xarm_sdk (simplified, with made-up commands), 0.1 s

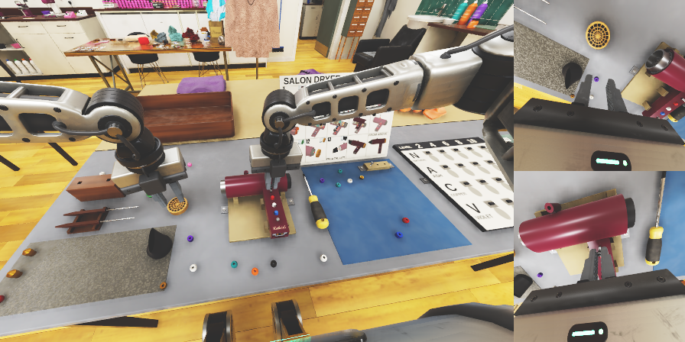R 400 -89 93, 0 1 -100, 0 -100 -1, 8. L 367 154 122, 0 0 -100, 25 -97 0, 27. Base. Head -8 47. Camera 119 -11 455, 68 -9 -73, -13 -99 0
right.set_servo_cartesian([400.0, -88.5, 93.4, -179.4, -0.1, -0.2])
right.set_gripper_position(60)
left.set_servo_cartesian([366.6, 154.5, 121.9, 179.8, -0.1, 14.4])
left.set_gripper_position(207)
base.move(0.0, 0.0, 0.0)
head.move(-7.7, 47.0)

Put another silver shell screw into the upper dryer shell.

right.set_servo_cartesian([399.9, -89.8, 90.4, -178.3, 0.3, -0.2])
right.set_gripper_position(0)
left.set_servo_cartesian([366.6, 154.5, 121.9, 179.8, -0.2, 14.3])
base.move(-0.1, 0.0, 0.0)
